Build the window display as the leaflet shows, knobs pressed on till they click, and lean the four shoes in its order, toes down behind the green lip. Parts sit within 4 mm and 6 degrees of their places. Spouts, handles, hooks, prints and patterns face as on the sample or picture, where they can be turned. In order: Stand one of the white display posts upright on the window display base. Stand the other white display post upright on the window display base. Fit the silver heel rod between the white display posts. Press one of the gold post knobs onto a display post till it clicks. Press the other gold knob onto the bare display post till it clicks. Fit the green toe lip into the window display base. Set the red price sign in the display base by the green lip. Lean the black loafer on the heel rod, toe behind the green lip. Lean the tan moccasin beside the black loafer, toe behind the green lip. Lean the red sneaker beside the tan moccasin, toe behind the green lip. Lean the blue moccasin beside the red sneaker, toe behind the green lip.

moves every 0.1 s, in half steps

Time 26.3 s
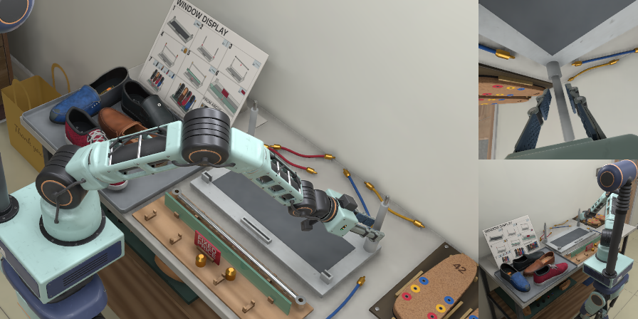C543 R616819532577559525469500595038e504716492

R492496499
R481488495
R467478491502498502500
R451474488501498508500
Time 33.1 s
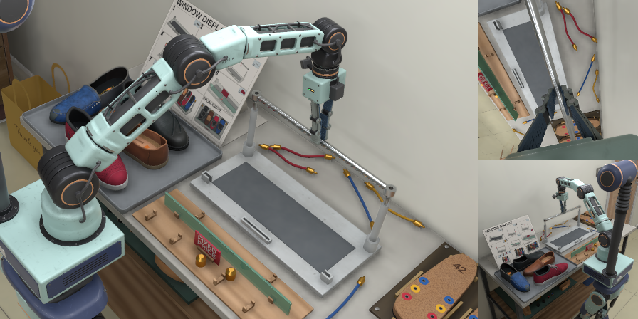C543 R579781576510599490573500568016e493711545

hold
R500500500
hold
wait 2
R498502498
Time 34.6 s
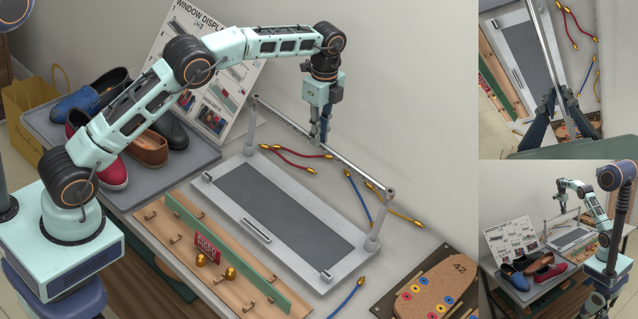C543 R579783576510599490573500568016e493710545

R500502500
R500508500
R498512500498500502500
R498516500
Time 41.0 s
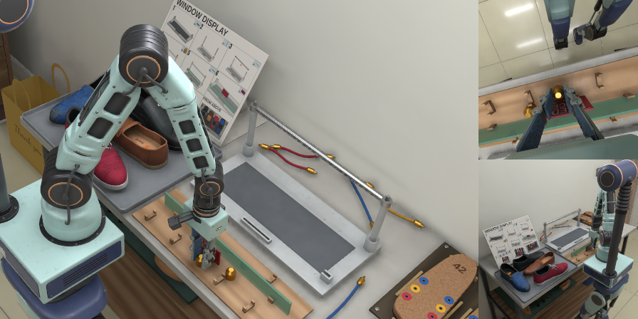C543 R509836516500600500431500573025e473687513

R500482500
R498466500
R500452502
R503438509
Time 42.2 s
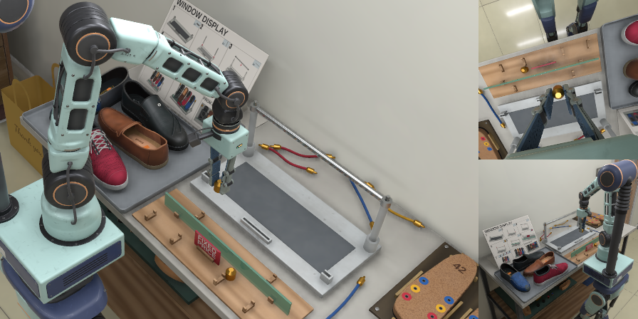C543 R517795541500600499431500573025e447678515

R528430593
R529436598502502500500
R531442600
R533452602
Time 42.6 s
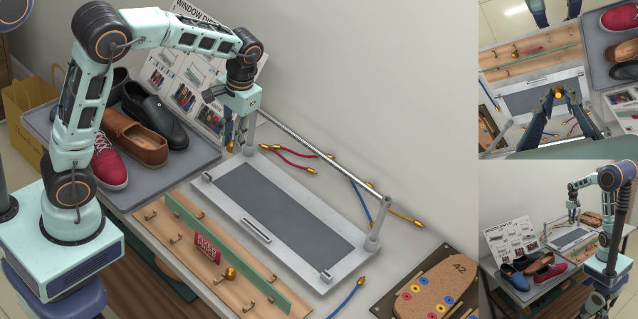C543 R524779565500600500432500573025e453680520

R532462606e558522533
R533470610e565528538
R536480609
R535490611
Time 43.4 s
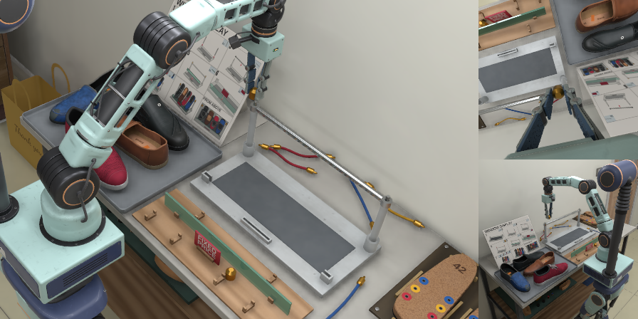C543 R538774612499600499432500573025e479698545

R517522557
R510520530
R504518511
R504512503
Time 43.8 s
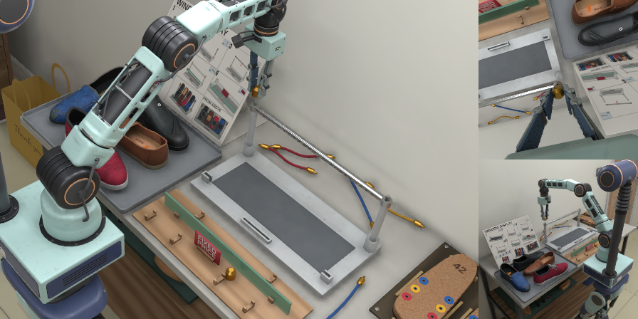C543 R540779618500600500432500573025e483705551

R502508500
hold
R500502498
hold
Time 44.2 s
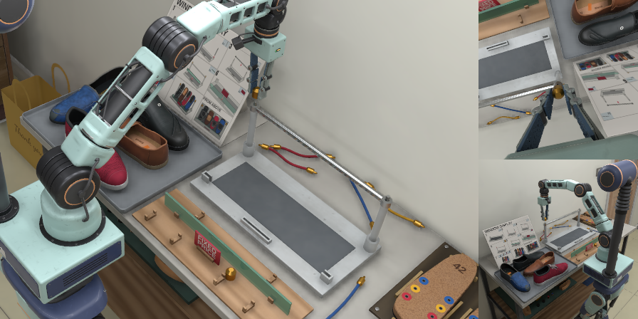C543 R540779618500600500432500573025e483705551

hold
hold
R498502500
R498506500
R500510500
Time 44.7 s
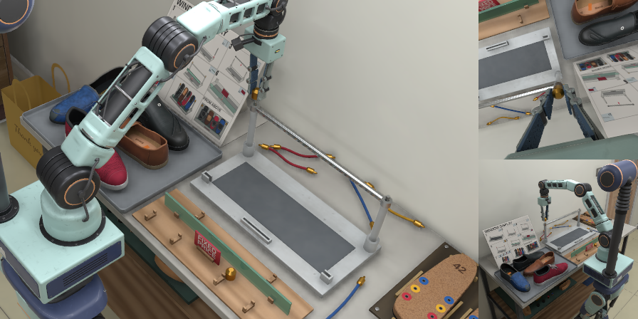C543 R540780617500600500432500573025e483705551

R500514500
R500518500
R500518500
R500520500
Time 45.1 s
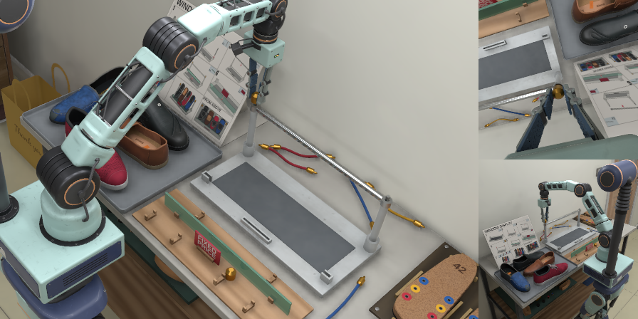C543 R540784617500600500432500573025e483705551

R500520500
R502520500
R500520500
R500518500
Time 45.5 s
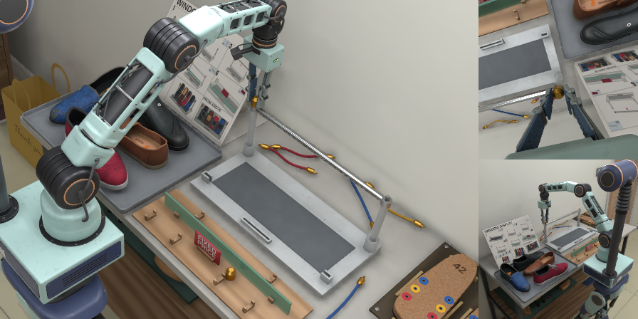C543 R540787617500600500432500573025e484705551

R500524500
hold
hold
R500518500
R500510500
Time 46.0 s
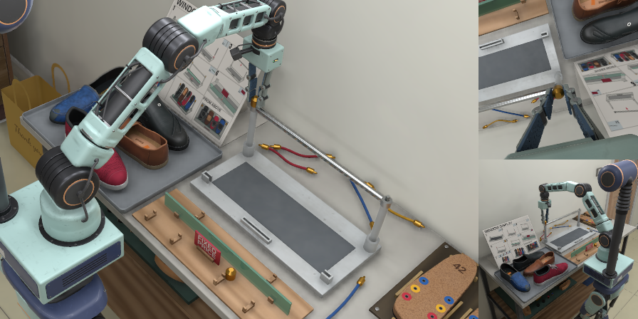C543 R540787617501600501432500573025e484705551

R500500500
R500494500
R500490500
R498488500
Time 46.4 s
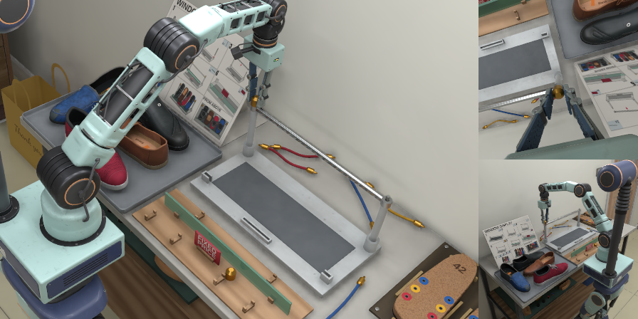C543 R541786618500600500432500573025e484705551

R498490500
hold
hold
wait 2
R500500500
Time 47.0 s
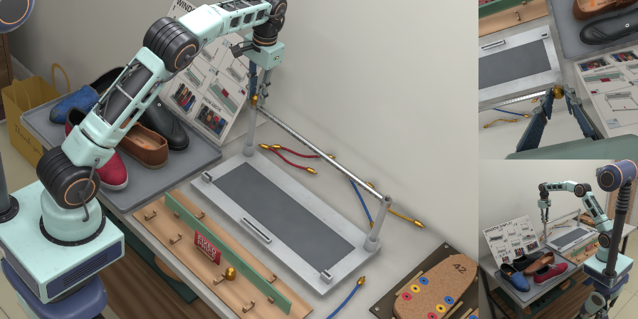C543 R540785618500600500432500573025e483705551

R500504500
R500504500
R500504498
R500502498500500500515
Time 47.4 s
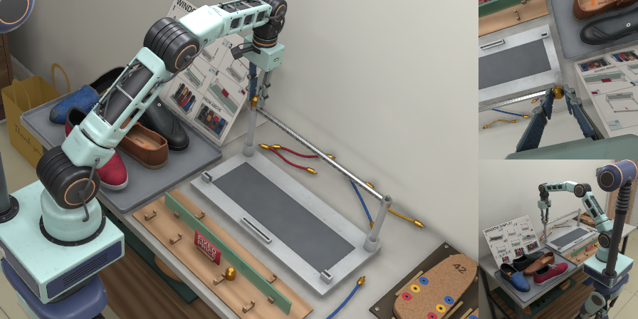C543 R540787618500600500432500573026e484705551

hold
hold
hold
R500500500
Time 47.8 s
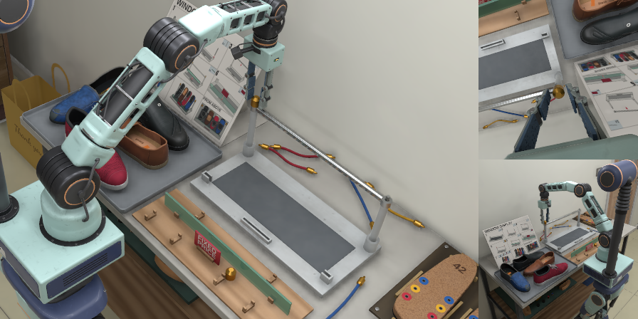C543 R541787617500600500432500573041e484705551

R498492500
R498480500
R498466498
R499456492
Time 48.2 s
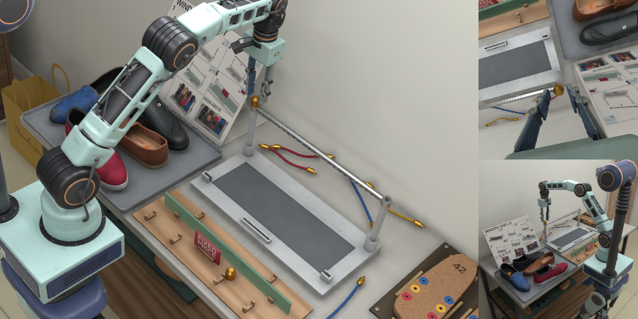C543 R540782617500600500432500573041e483704551

R498454471
R496460449500500500494
R490478422
R489494403500500500500
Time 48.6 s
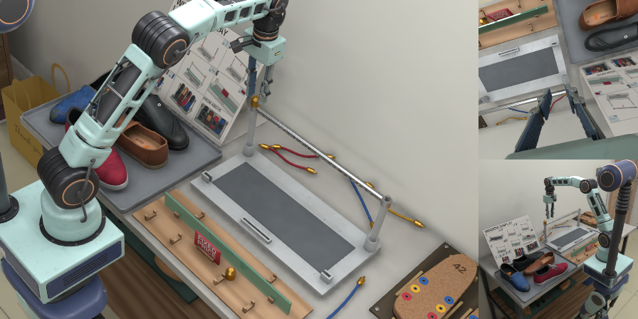C543 R539774604500600500432500573035e478697543

R487506389502500498500
R486514382503500496500
R486520384505500495500
R487526387505500493500
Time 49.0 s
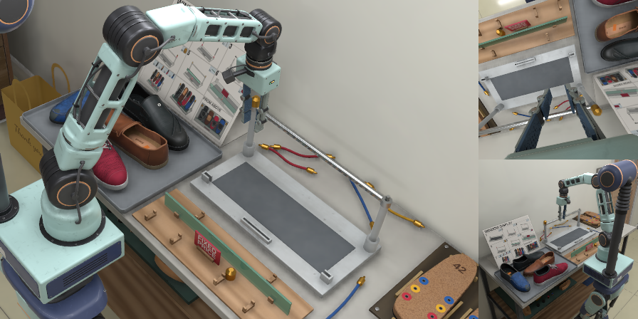C543 R536777582504600504432500573035e466686527

R487534385505500493500
R487538387507500493500
R487544389507500491500
R487550389507500491500
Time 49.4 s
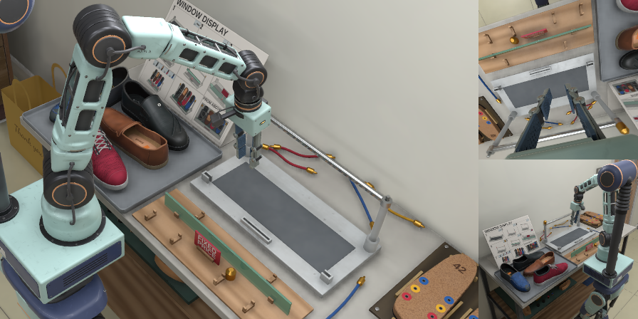C543 R533786557510599510432500573035e453680517

R489554391507500491500
R490558397507500491500
R487562399507500493500
R489564401507500493500
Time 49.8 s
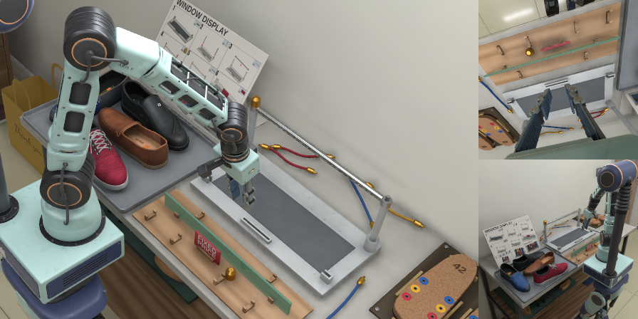C543 R530800531518597518432499573035e448679512

R491566403505500491500
R488568405505500491500
R489566415505500493500
R493562430503498494500
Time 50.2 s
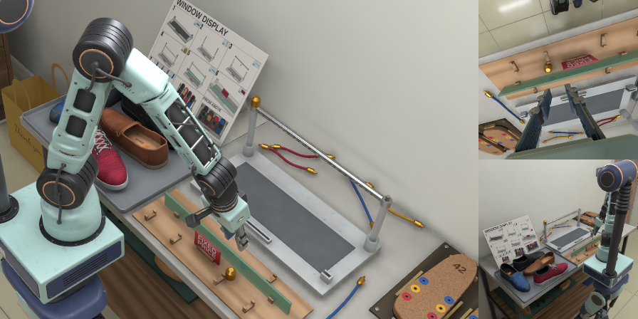C543 R528815511524594523432499574035e455680506

R495552455501498496500
R498538475500500498500
R498524490
R498514498
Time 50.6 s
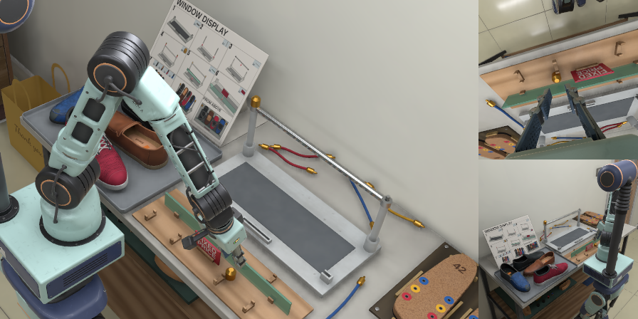C543 R527823506525594524432500573035e463683501

R500506502
R500504500
hold
hold
hold
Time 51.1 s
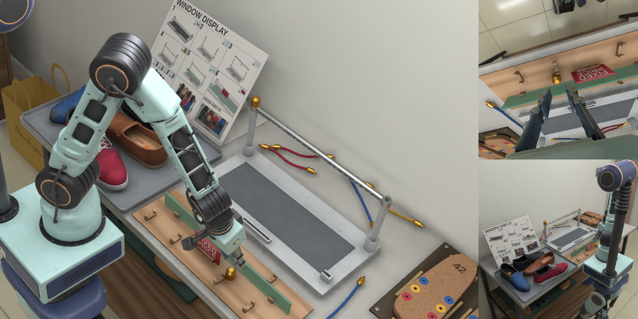C543 R527823506525594523432500573035e464684500

R500504502
R500512502
R500524500
R500532500
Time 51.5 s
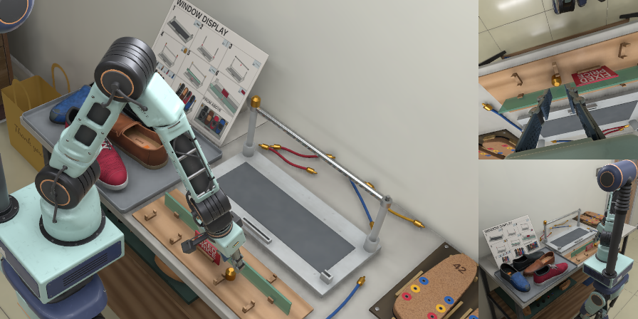C543 R527827506525594523432500573035e466685499

R500536498
R500536500
R500530500
R500522500500500498466
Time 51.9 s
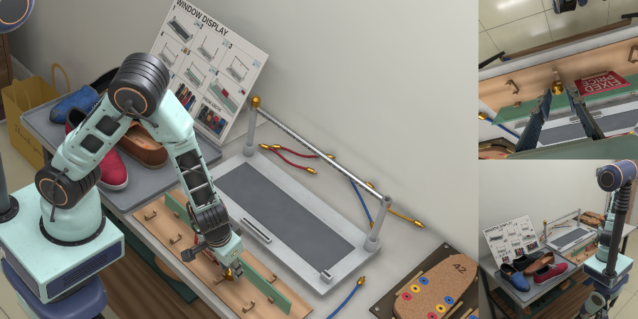C543 R527834506525594523432500573035e472689493

R500514500
R500508500
hold
hold
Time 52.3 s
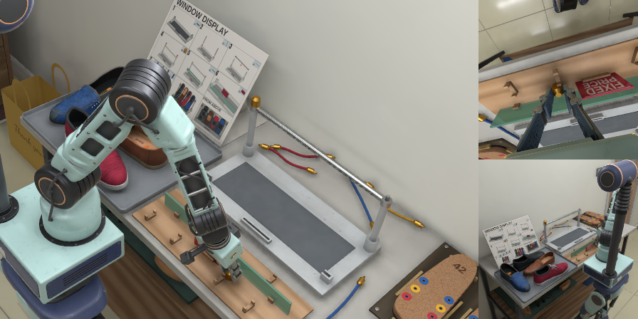C543 R527836506526594523432500573025e473690490

hold
hold
R502494500
R502482500
R500464500
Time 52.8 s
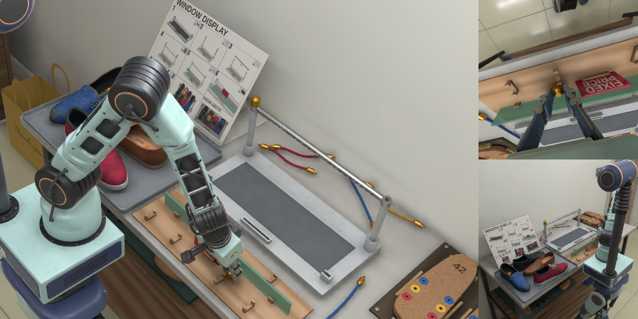C543 R527834506526594523432500573025e472689492

R500450500
R510436504
R523426506502502502500
R539420512502506502500
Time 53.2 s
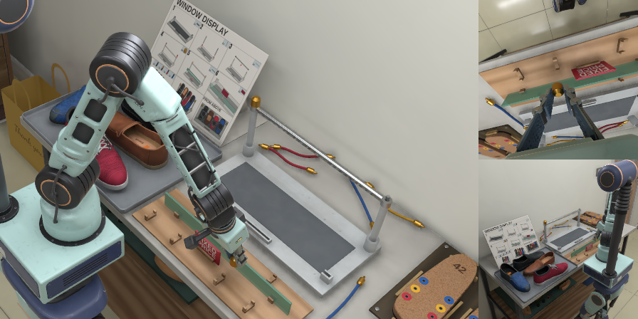C543 R529820507525594524432500574025e462683502

R554416516500508500500
R570414521500508500500
R577414524500510500500
R583416525500512500500
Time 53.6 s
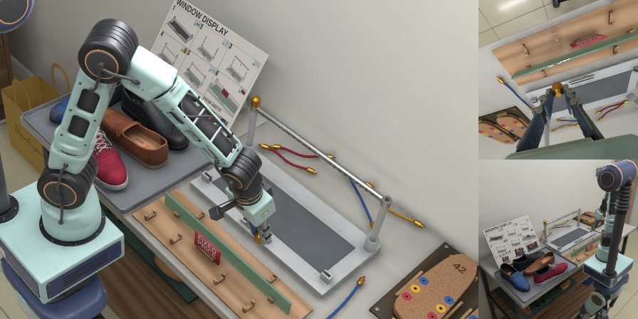C543 R544801511526594522437500578025e457681507

R585418525500512498500
R591422528502512498500
R593428529502514498500
R599434529500514498500
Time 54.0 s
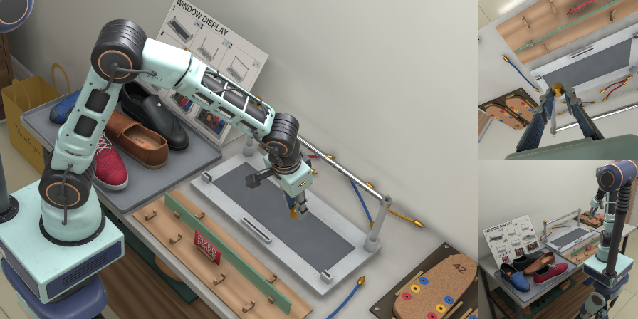C543 R563784517528594519445499583025e463683510

R602444532500514498500
R606456533500514498500
R610466533500516498500
R616478534500516498500
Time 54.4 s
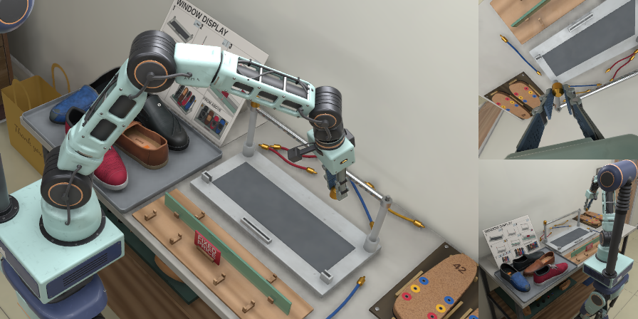C543 R583774523529594516453499588025e479691514

R618488536500516498500
R612500536501514496500
R603508530501514496500
R583516525501512496500
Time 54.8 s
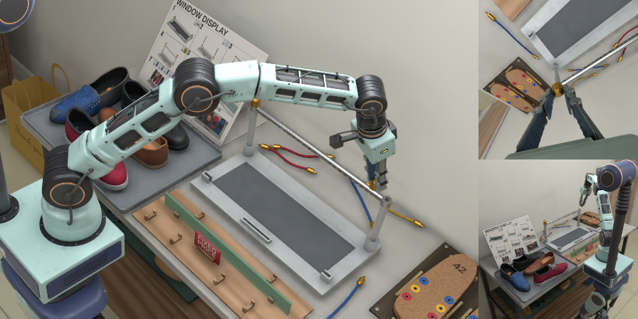C543 R610773531530595512465500594025e501709519

R564520518501508496500
R537518510
R516516502
R504512501
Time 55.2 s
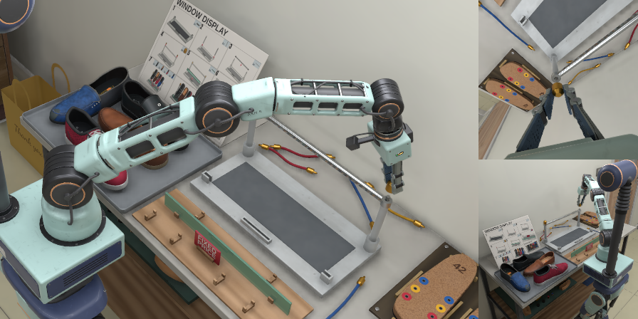C543 R619777534532594511468500595025e509721520

R500508500
hold
R500502500
hold
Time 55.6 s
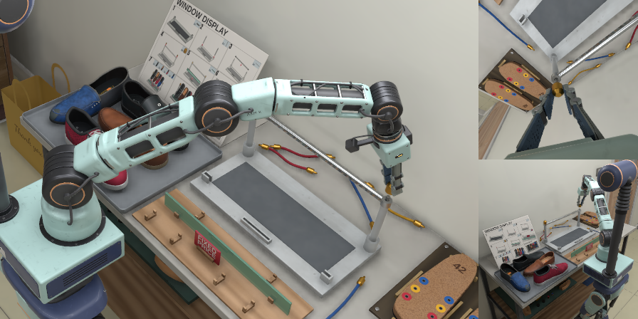C543 R619778534533594511468500595025e509721520

hold
hold
R500502500
R500506500
R500510500
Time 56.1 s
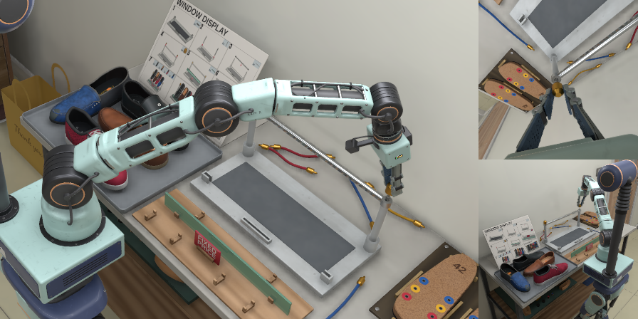C543 R619779534532594511468500595025e509721520

R500512500
R500516500
R498518500
R498520500
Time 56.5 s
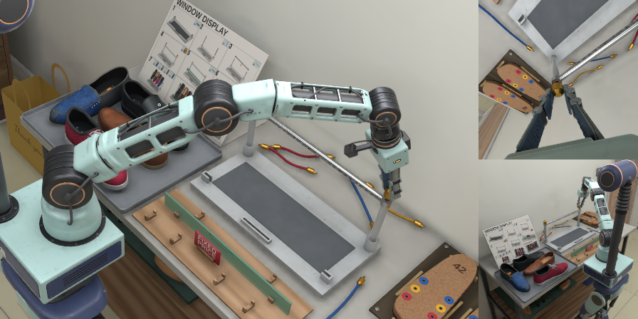C543 R619783534532594511468500595025e509720520

R500518500
R500520500
R500520500
R500520500
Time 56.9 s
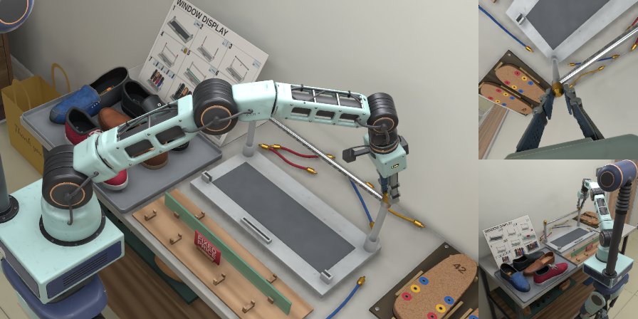C543 R619786534533594511468500595025e508720521

R500524500
hold
hold
R500516500
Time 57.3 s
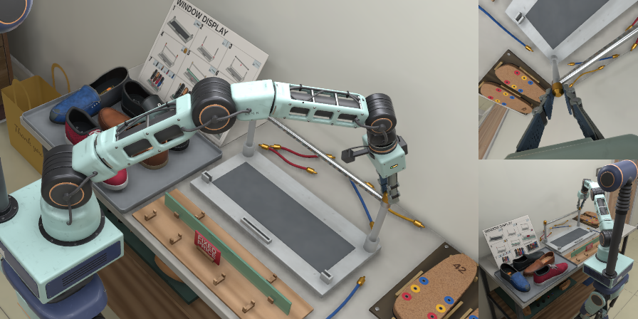C543 R619786534534593511468500595025e508719521

R500510500
R500500500
R500492500
R500490500
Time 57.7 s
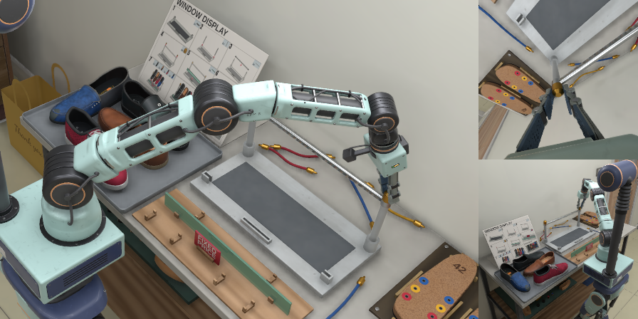C543 R619786534532594511468500595025e508720521

R500488500
hold
R500494500
hold
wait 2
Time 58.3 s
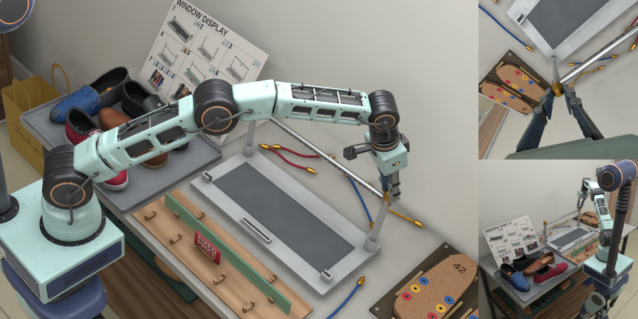C543 R619785534533594511468500595025e509720521

R498500500502502500500
R498502500
R500502500
R500502500
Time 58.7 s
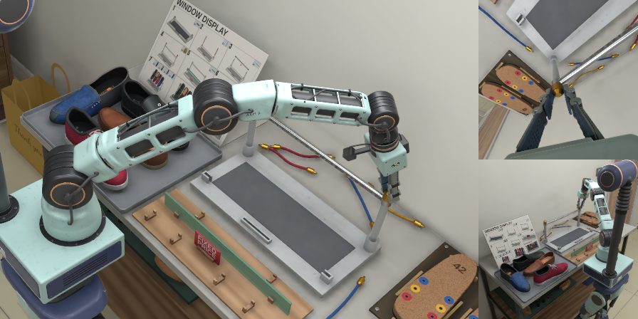C543 R619785534533594511469500595025e509720521

R500502500500500500516
hold
hold
hold
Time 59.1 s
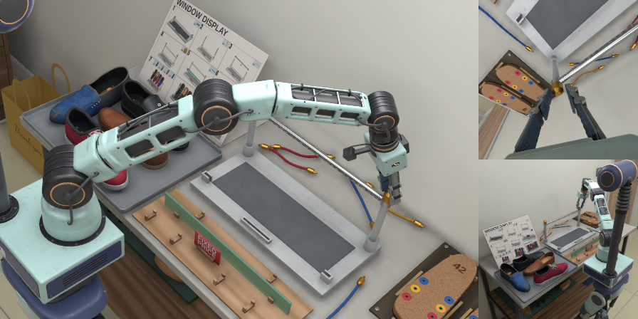C543 R619785534533594511469500595041e509720521

hold
R500494500
R498480500
R496464499
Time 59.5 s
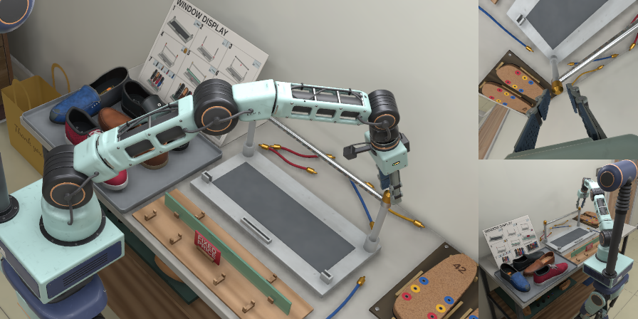C543 R619783534533594511469500595041e508720521

R488456498
R469462493500500502500
R447472490499500504479
R421492486499504506500
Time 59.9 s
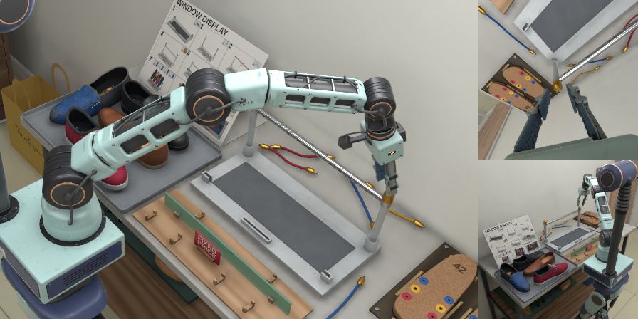C543 R612775532531594511469500595041e503711520

R401514483499510508500
R386530478497520508500
R382538476496532510500
R382546478498542510500
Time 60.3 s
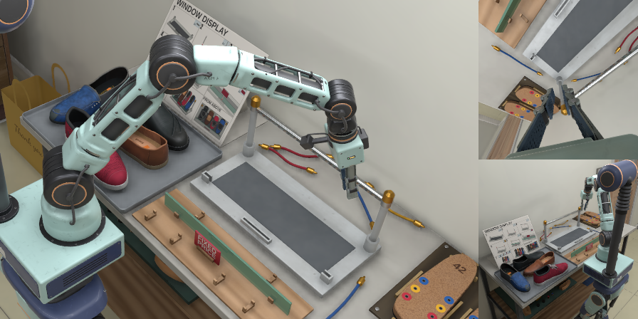C543 R589780528529596505483500599020e484694521

R382550478500548512500
R382554476500552512500
R386558476500554510500
R388562479500554510500
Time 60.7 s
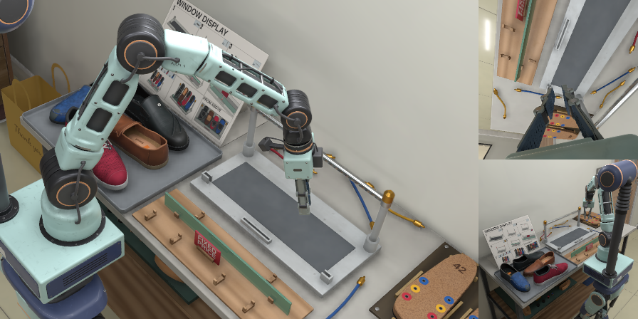C543 R564792523523597496522499598020e469686523

R390562479502554510500
R394564480503552509500
R400566480503548509500
R411564484503542509500
